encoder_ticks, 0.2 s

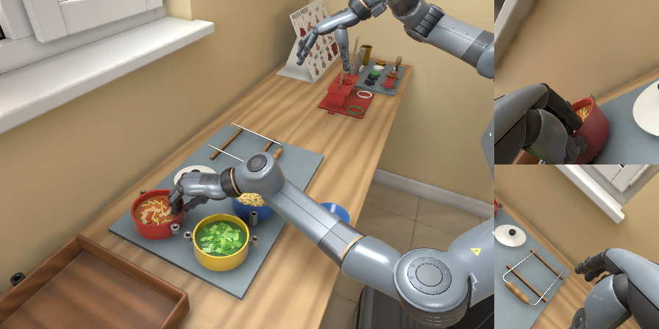R joints 76 61 -37 103 -112 97 -130, 549 -109 304, 0 0 -100, 100 0 0, 96, tips 17 -13 122, 29 106 124, 6 107 125, -18 107 121. L joints 44 47 -52 80 1 -54 80, 768 272 57, 43 14 -89, -85 -27 -45, 0, tips 17 -39 122, 24 -56 124, 6 -52 123, -13 -55 121. Torso joints 552. Camera 451 732 619, 26 -74 -63, -94 -35 3
2911,2746,1622,3219,776,3155,567,96,17,-13,122,29,106,124,6,107,125,-18,107,121,2551,2579,1454,2963,2056,1430,2959,0,17,-39,122,24,-56,124,6,-52,123,-13,-55,121,552

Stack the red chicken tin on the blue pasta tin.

2911,2748,1623,3221,777,3155,568,96,17,-13,122,29,106,124,6,107,125,-18,107,121,2553,2591,1464,2992,2069,1409,2946,0,23,-79,98,22,-33,111,6,-41,117,-12,-47,117,552
